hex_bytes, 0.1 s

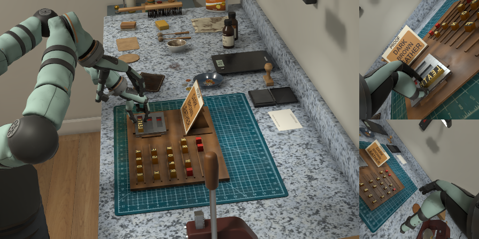R -182 626 1248, 0 100 0, 96 0 27, 81, tips 13 -10 103, 18 89 104, 3 90 105. L -183 911 1636, 2 100 1, -99 2 -11, 12, tips 12 -22 105, 13 -55 106, 6 -38 53. Base. Camera 952, -3 49 87, 100 6 0

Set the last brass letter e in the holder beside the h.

8008008008008008000008008008008008008008008008008037FF7FA800800800DD080080080080080080080080D826800800800
